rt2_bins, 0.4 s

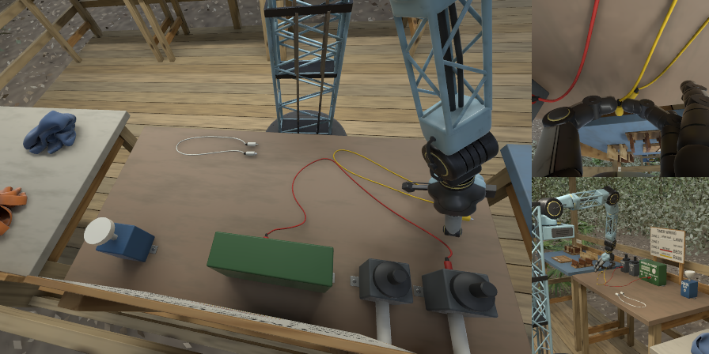R 690 415 50, 6 41 -91, -97 25 5, 6, tips 0 -17 160, 30 103 173, 0 12 161, -30 95 176. Camera 967 37 698, -48 -17 -86, -13 98 -13

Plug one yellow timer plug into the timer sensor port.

0 130 75 147 128 128 96 255 128 129 127 128 123 131 128 126 127 128 128 128
